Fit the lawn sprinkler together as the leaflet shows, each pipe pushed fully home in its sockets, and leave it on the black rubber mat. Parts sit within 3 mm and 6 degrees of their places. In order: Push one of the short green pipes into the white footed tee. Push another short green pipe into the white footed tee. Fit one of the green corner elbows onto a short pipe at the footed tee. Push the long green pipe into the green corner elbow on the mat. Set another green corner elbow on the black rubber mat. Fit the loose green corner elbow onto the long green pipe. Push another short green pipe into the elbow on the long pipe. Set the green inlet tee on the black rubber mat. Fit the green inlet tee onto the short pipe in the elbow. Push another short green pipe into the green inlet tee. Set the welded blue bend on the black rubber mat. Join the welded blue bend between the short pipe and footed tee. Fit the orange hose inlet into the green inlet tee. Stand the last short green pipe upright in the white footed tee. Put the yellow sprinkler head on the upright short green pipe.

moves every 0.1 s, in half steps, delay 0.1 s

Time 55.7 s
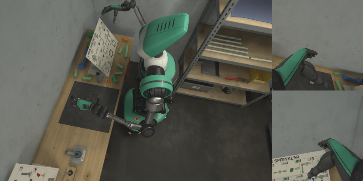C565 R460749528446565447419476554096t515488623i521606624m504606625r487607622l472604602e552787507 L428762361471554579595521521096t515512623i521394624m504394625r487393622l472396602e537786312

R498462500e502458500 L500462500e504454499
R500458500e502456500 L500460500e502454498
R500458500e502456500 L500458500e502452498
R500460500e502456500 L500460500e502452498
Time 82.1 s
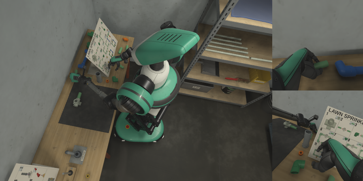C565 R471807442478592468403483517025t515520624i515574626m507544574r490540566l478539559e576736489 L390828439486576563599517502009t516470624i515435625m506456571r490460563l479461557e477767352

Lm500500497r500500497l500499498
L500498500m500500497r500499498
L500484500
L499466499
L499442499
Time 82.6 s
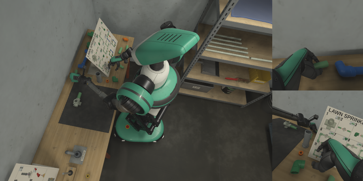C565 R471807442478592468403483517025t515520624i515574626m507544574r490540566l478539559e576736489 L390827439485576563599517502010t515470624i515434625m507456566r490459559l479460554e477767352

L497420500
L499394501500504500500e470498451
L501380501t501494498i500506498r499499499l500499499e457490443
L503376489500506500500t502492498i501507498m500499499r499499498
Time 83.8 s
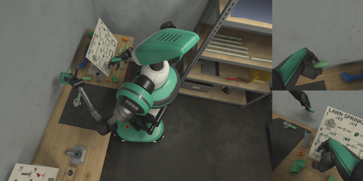C565 R470807442478592469403483517025t515520624i515574626m507544574r490540566l478539559e576736489 L393782408491577563598517493009t516470624i515435625m507455563r490457556l478459551e471765307

L507498371500506500500
L507496371500508500500
L507498374500508500500
L505502387501506501500e517388407
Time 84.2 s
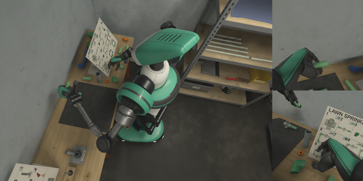C565 R471807442478592468403483517025t515520624i515574626m507544574r490540566l478539559e576736489 L395782381494577564598517489009t516470624i515435625m507455563r490457556l478459551e476752281

L504504400501506501500
L504514411500506500500
L504534419500504500500
L503554424500504500500
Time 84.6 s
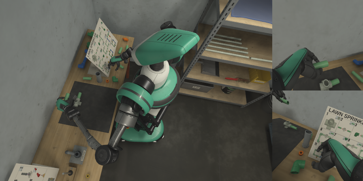C565 R471807442478592468403483517025t515520624i515574626m507544574r490540566l478539559e576736489 L397784359497577564597517485009t516470624i515435625m507455563r490457556l478459551e479730265

L500566446500504500500t502490498i501509498
L499574473500504500500t502492498i501508498
L497578486t501493498i501507498
L499584490t500492498i501509498e489548520
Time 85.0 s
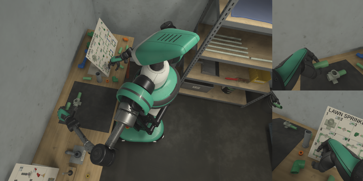C565 R471807442478592469403483517025t515520624i515574626m507544574r490540566l478539559e576736489 L397797347499576565597517482010t517470624i515435625m507455563r490457556l478459551e474720265

L500592497499502501500t500490497i501510498e492564525
L504590507t501488496i502511497e493564530
L504576513499502499500i502511497e494558528
L503558514t501488497i502512497e499546524
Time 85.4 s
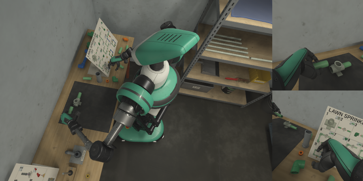C565 R471807442478592469403483517025t515520624i515574626m507544574r490540566l478539559e575736489 L397815347499576565596518480009t516469624i515435625m507455563r490457556l478459551e472731270

L503542511e500536520
L501522510t501490497i501510497e500520511
Lt501491498i501509498
Lt500495499i500505499
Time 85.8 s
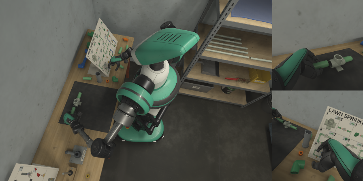C565 R470807442478592469403483517025t515520624i515574626m507544574r490540566l478539559e575736489 L398825350500577564596517480009t516470624i515435625m507455563r490457556l478459551e471739274

Lm500500501r500501501l501500501
Lm500500502r500501502
Ll501501502
hold
hold
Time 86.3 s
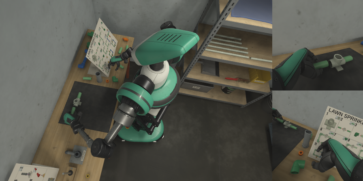C565 R471807442478592469403483517025t515520624i515574626m507544574r490540566l478539559e576736489 L398825350500577564596517480010t516470624i515434625m507455564r490458558l479459553e471739274

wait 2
L503508506503500500500m500500502
L504516513503502500500
L506512514503502500500
L501502513
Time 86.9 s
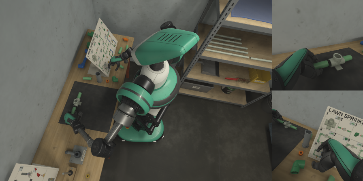C565 R471807442478592469403483517025t515520624i515574626m507544574r490540566l478539559e576736489 L399827351500576565596517479010t516470624i515434625m507456566r490458558l479460553e471741275

L503500508
L501500510
L503500508
L501500507
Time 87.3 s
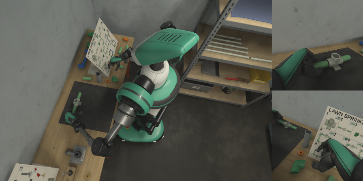C565 R471807442478592469403483517025t515520624i515574626m507544574r490540566l478539559e576736489 L399827354501576566596517479010t516470624i515434625m507456566r490458558l479460553e471742276

L501500504
L500498503
hold
hold
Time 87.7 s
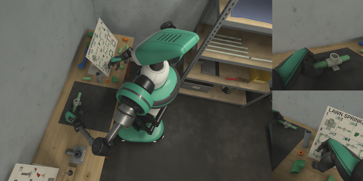C565 R471807442478592469403483517025t515520624i515574626m507544574r490540566l478539559e576736489 L399827355501576566596517479010t516470624i515434625m507456566r490458558l479460553e472743276

hold
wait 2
L501500507
L501498513500502500500
L503498514
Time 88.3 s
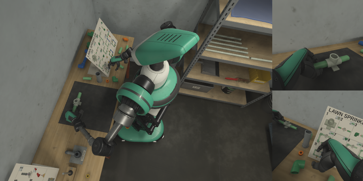C565 R471807442478592469403483517025t515520624i515574626m507544574r490540566l478539559e576736489 L399827356501576565596517479010t516470624i515434625m507456566r490458558l479460553e472743276

L503498511
hold
L500500503
hold
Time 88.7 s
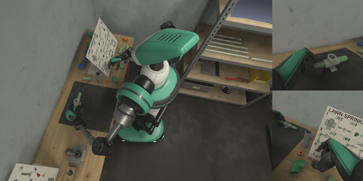C565 R471807442478592469403483517025t515520624i515574626m507544574r490540566l478539559e576736489 L400827357501576565596517478010t516470624i515434625m507456566r490458558l479460553e472744277

hold
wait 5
Lt500497499i500503499
Lt499500500i500501500
Lt500501500i500499500
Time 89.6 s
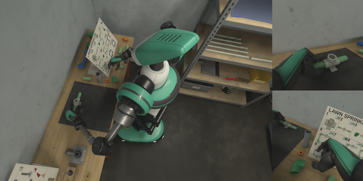C565 R471807442478592469403483517025t515520624i515574626m507544574r490540566l478539559e576736489 L400827358501576566596517478011t516471624i515434625m507455566r490458558l479460553e472744277

Lt500502500i500498500
Lt500502500i500498500
Lt500503500i500497500
Lt500505500i500496500m500500502r500500502l500500502
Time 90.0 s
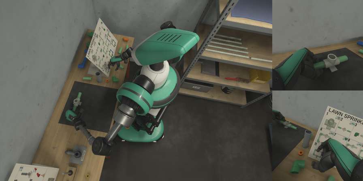C565 R471807442478592469403483517025t515520624i515574626m507544574r490540566l478539559e576736489 L400827358501576566596517478014t516473624i515432626m507455566r490458558l479460553e472744277

Lm500499503l500501504
Li500499500m500501505r500503504l500501504
Lm500501505r500502504l500501504
L500494494t499503500i500498500r500501505l500500502
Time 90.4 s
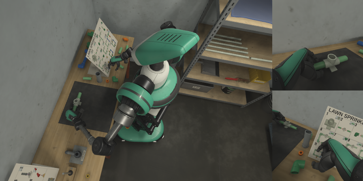C565 R471807442478592469403483517025t515520624i515574626m507544574r490540566l478539559e576736489 L400827358501576566596517478020t516477624i515428626m507456571r490460562l478461557e472744277

L500484483r500500502l501500502
L504468476499504501500m499500502r500500502
L517456475493510501500t500501500
L535452496487520504500t500505500i500496500m500500501
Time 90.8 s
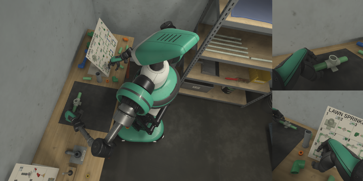C565 R471807442478592468403483517025t515520624i515574626m507544574r490540566l478539559e576736489 L400823354502576565596518476023t515480624i515426626m506456574r490460566l479461560e472740274

L557460528482530507500t500510500i500490500
L568470554479536510500
L567480564479540513500
L562484562479542516500
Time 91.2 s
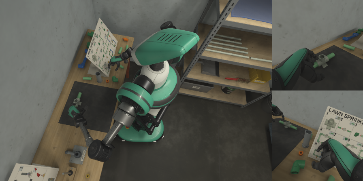C565 R471807442478592469403483517025t515520624i515574626m507544574r490540566l478539559e576736489 L412815360510585553587519454037t515489624i515417626m506456574r490460566l479461560e470730270

L561488561477542517500
L561490558479544518500
L559490556482544521500
L558490555483544523500
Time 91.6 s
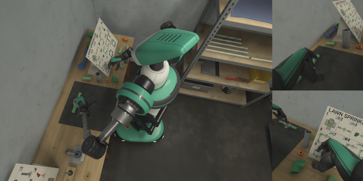C565 R471807442478592469403483517025t515520624i515574626m507544574r490540566l478539559e576736489 L425813372511593535565520427038t515490624i515417626m506456574r490460566l479461560e463725274

L559492556484544524500
L558490555487546527500
L558492555490546527500
L558492555492544528500
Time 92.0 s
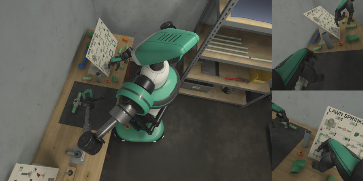C565 R471807442478592469403483517025t515520624i515574626m507544574r490540566l478539559e576736489 L436812383502597523534520408038t515490624i515417626m506456574r490460566l479461560e458724279

L559492554494544528500
L559492554497544528500
L557492554500544528500
L559492554503544528500
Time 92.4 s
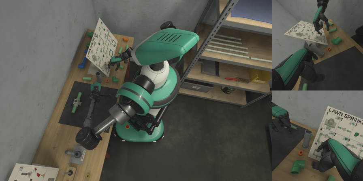C565 R471807442478592469403483517025t515520624i515574626m507544574r490540566l478539559e576736489 L448810394489597521498521402038t515490624i515417626m506456574r490460566l479461560e453728285

L562492554504542527500
L562492556509542525500
L565492559510540524500
L565494559510536521500
